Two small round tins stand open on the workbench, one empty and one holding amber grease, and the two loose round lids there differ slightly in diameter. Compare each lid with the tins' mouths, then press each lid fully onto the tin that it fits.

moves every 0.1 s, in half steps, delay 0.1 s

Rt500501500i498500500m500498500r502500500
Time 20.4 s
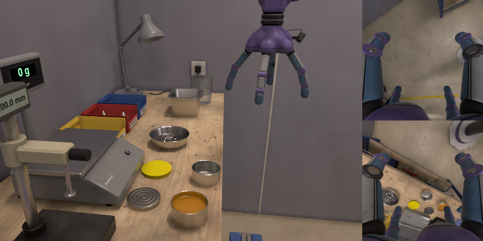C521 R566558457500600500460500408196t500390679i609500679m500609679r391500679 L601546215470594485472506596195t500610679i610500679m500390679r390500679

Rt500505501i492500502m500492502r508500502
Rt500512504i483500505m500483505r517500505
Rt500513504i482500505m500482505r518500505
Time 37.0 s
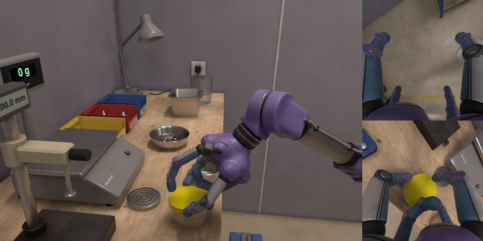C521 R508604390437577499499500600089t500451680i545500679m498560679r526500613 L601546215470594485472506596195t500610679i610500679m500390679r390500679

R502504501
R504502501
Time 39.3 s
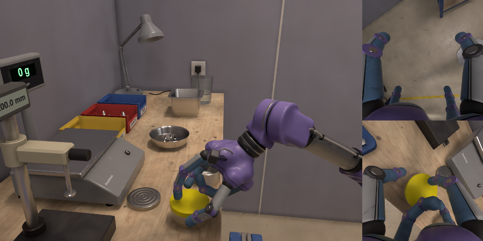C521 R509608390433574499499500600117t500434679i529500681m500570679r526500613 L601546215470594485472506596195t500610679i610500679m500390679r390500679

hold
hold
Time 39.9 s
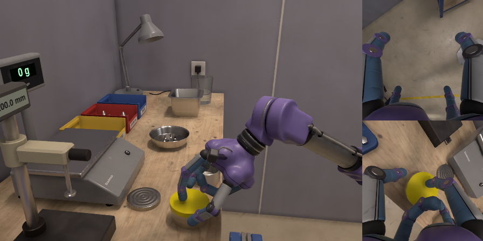C521 R511607390437578499499500600116t500435679i523500679m500570679r526500613 L601546215470594485472506596195t500610679i610500679m500390679r390500679

R514504504500500487500
R504510501
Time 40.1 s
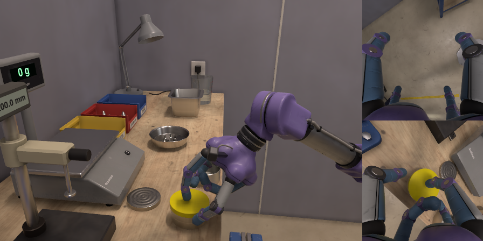C521 R513607391442582499499500600116t500435679i523500679m500570679r526500613 L601546215470594485472506596195t500610679i610500679m500390679r390500679

R500516500
R500520500
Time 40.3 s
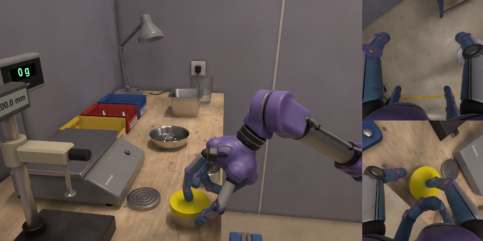C521 R514608391444583499499500600116t500435679i523500679m500570679r526500613 L601546215470594485472506596195t500610679i610500679m500390679r390500679

R500524500i498499500
R500530500
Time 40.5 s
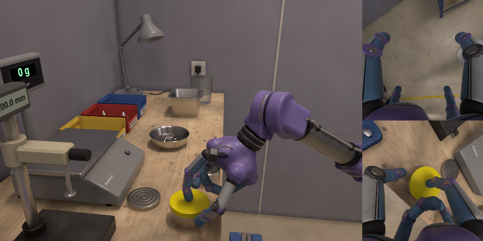C521 R514608391443582499499500600116t500435679i524500679m500570679r526500613 L601546215470594485472506596195t500610679i610500679m500390679r390500679

R498532501i496498500
R498534501i494497500
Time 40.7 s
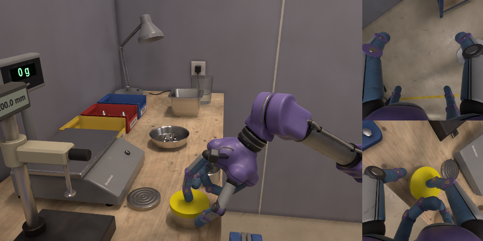C521 R514609391442582499499500600116t500435679i524501679m500570679r526500613 L601546215470594485472506596195t500610679i610500679m500390679r390500679

Ri493497500
Ri492496500
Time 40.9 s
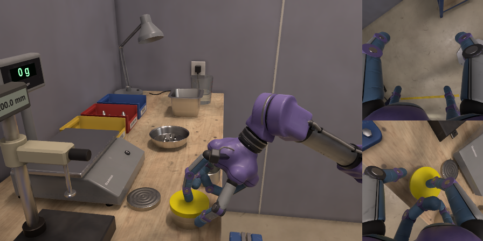C521 R514609391441581499499500600116t500435679i523501679m500570679r526500613 L601546215470594485472506596195t500610679i610500679m500390679r390500679

R499524502i492495499
R499514502i493494498
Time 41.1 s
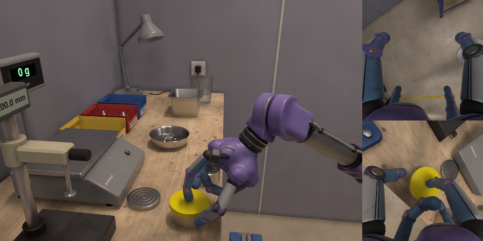C521 R514608391441581499499500600116t500435679i523501679m500570679r526500613 L601546215470594485472506596195t500610679i610500679m500390679r390500679

R498498501i493494497
R499482498i494495496
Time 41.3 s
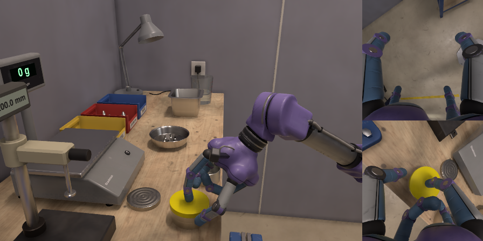C521 R514608391442581499499500600116t500435679i522499680m500570679r526500613 L601546215470594485472506596195t500610679i610500679m500390679r390500679

R499472498i498498497
R500470500i503503500
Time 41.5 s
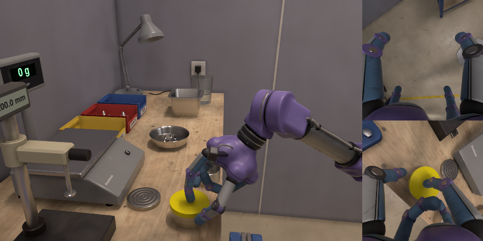C521 R514607391443582499499500600116t500435679i517495678m500570679r526500613 L601546215470594485472506596195t500610679i610500679m500390679r390500679

R500484500i505505502
Ri504504502
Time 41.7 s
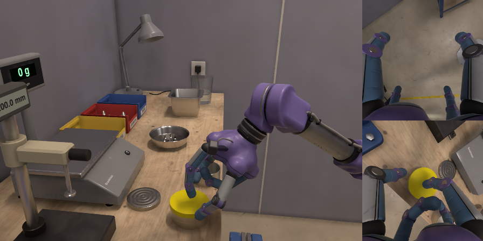C521 R514604391444583499499500600116t500435679i518496677m500570679r526500613 L601546215470594485472506596195t500610679i610500679m500390679r390500679

hold
hold
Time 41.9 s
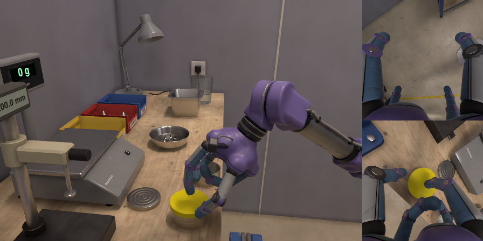C521 R514603391444583499499500600116t500435679i521499678m500570679r526500613 L601546215470594485472506596195t500610679i610500679m500390679r390500679

Rt500502500i507500500m500486500
Ri507500500
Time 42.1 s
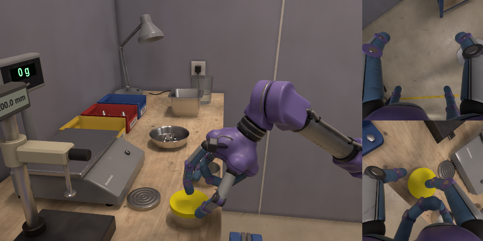C521 R514603391444583499499500600115t500435679i522500679m500570679r526500613 L601546215470594485472506596195t500610679i610500679m500390679r390500679

Rt500502500i507500500m500487500
Ri507500499m500492499
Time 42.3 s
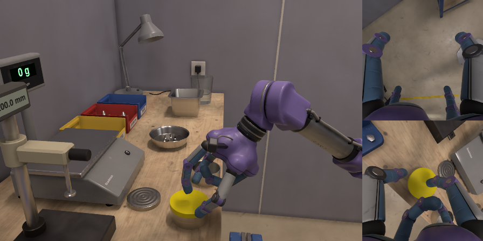C521 R514603391444583499499500600103t500437679i527500678m500559679r526500613 L601546215470594485472506596195t500610679i610500679m500390679r390500679

Ri507500499
Ri508500500m500497500
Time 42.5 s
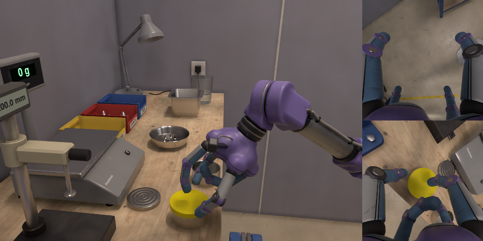C521 R514603391444583499499500600097t500437679i530500678m500554679r526500613 L601546215470594485472506596195t500610679i610500679m500390679r390500679

Ri510500501
Ri511500501
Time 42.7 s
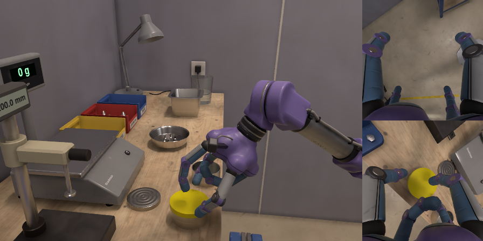C521 R514603391444583499499500600096t500438679i535500678m500553679r526500613 L601546215470594485472506596195t500610679i610500679m500390679r390500679

Ri508500501
hold
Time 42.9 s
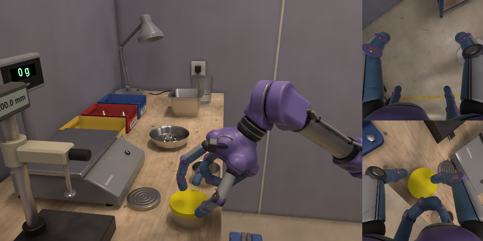C521 R514603391444583499499500600096t500438679i542500678m500552679r526500613 L601546215470594485472506596195t500610679i610500679m500390679r390500679

hold
R494478502
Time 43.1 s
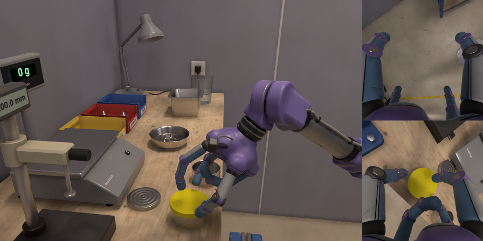C521 R514603391444583499499500600095t500438679i544500679m500552679r526500613 L601546215470594485472506596195t500610679i610500679m500390679r390500679

R483460507501500502500
R455464522500498508500
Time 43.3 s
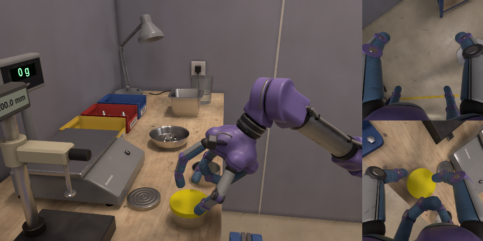C521 R513600391444583499499500600095t500438679i545500679m500552679r526500613 L601546215470594485472506596195t500610679i610500679m500390679r390500679

R428480537500498513500
R412494546499498517500
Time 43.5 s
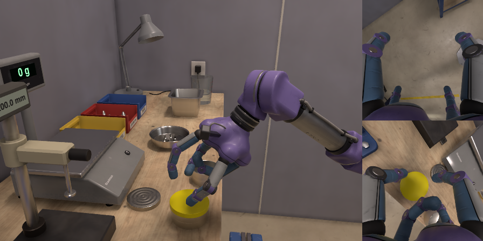C521 R507597394441581499498500600095t500438679i545500679m500552679r526500613 L601546215470594485472506596195t500610679i610500679m500390679r390500679

R406504548500498519500
R412510546499498517500
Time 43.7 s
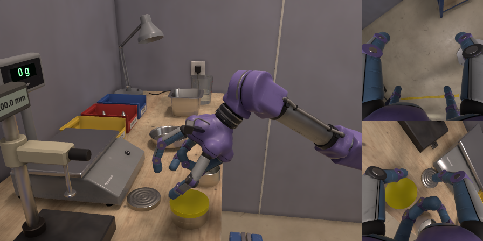C521 R497596399437577498497500600095t500438679i545500679m500552679r526500613 L601546215470594485472506596195t500610679i610500679m500390679r390500679

R421510541499498517500
R437508532500500515500
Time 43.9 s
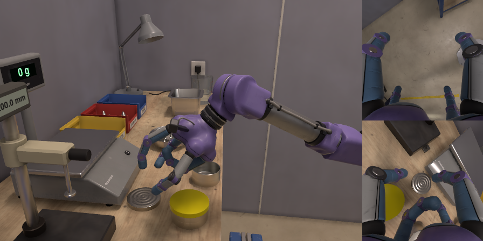C521 R487597404433574497496501600095t500438679i545500679m500552679r526500613 L601546215470594485472506596195t500610679i610500679m500390679r390500679

R453508525502500512500
R474504512
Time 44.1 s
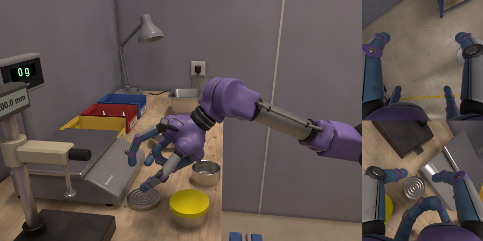C521 R481598407430571497496500600095t500438679i545500679m500552679r526500613 L601546215470594485472506596195t500610679i610500679m500390679r390500679

R491502505
hold
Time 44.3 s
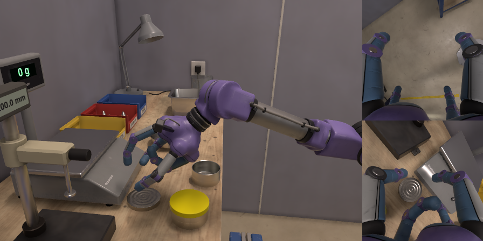C521 R479598408429570497496500600095t500438679i545500679m500552679r526500613 L601546215470594485472506596195t500610679i610500679m500390679r390500679

hold
hold
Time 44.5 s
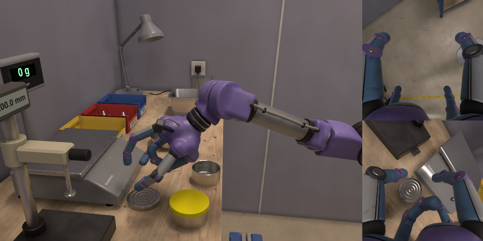C521 R479598408428570497496500600095t500438679i545500679m500552679r526500613 L601546215470594485472506596195t500610679i610500679m500390679r390500679

R502512499
R502526499
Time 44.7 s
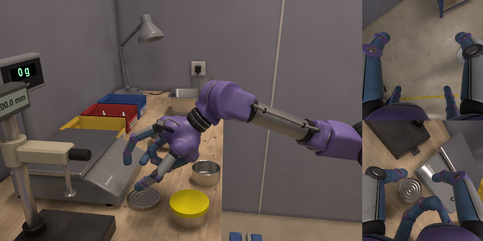C521 R479599408428570498496500600095t500438679i545500679m500552679r526500613 L601546215470594485472506596195t500610679i610500679m500390679r390500679

R500540500
R501546502
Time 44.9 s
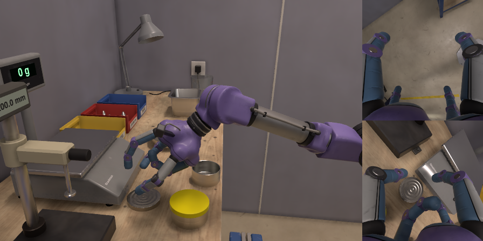C521 R479602408428570498496500600095t500438679i545500679m500552679r526500613 L601546215470594485472506596195t500610679i610500679m500390679r390500679

R502552501
R502552499
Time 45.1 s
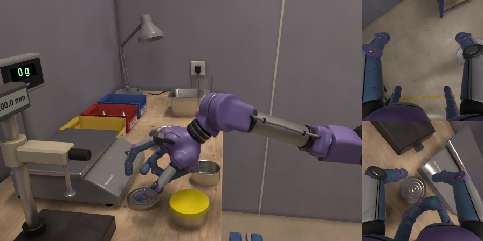C521 R479607408428570498496500600095t500438679i545500679m500552679r526500613 L601546215470594485472506596195t500610679i610500679m500390679r390500679

R502544499
R500534500
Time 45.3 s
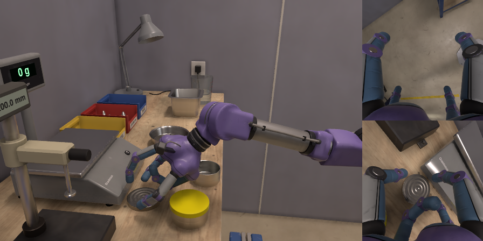C521 R479613408428570498496500600095t500438679i545500679m500552679r526500613 L601546215470594485472506596195t500610679i610500679m500390679r390500679

R500524500
R500516500
